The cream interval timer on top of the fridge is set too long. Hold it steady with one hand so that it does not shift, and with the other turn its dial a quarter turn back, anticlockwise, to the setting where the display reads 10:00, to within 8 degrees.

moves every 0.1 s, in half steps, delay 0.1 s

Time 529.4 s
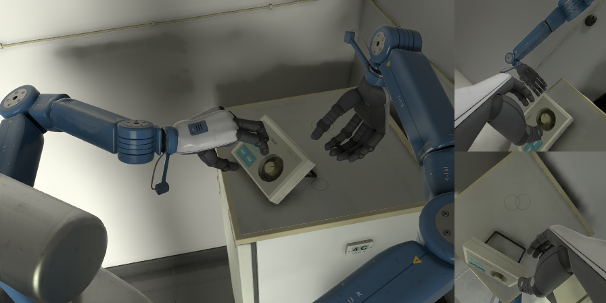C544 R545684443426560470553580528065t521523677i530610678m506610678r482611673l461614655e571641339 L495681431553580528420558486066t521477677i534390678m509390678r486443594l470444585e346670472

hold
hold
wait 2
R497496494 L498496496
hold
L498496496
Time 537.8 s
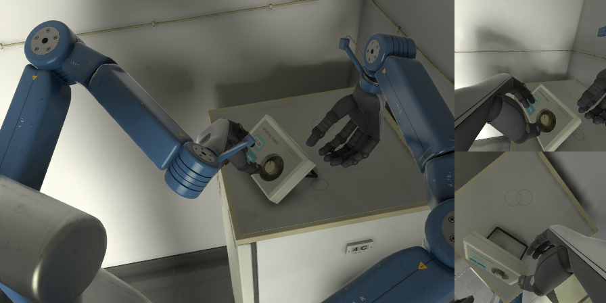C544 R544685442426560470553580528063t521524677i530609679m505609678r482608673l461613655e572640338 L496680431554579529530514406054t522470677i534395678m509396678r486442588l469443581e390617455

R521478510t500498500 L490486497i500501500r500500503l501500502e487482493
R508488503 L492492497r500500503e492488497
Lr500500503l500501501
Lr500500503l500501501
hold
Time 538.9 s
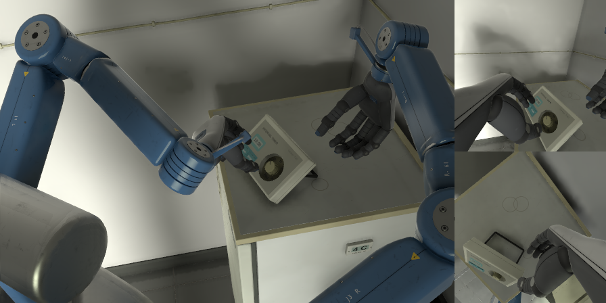C544 R548682444426560470553580528067t521523677i530611679m505611678r482611673l461614655e571639340 L495679430553580529530514406054t522471677i534396678m509396678r486442594l469444584e388613453

hold
hold
hold
hold
hold
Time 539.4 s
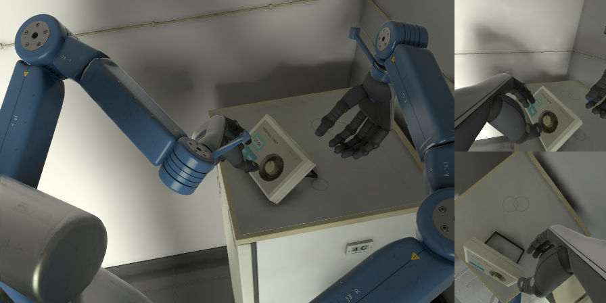C544 R548682444426560470553580528067t521523677i530611679m505611678r482611673l461614655e571639340 L495679430553580529530514406054t522471677i534396678m509396678r486442594l469444584e388613454

hold
hold
hold
hold
hold
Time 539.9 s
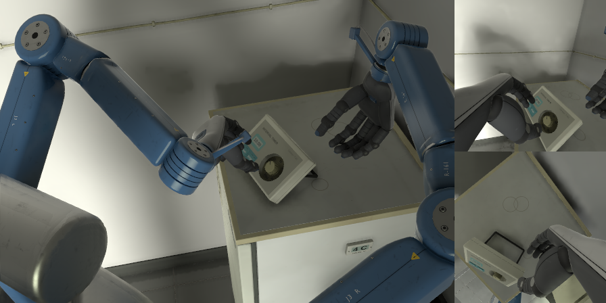C544 R548682444426560470553580528067t521523677i530611679m505611678r482611673l461614655e571639340 L495679430553580529530514406054t522471677i534396678m509396678r486442594l469444584e388613454

done
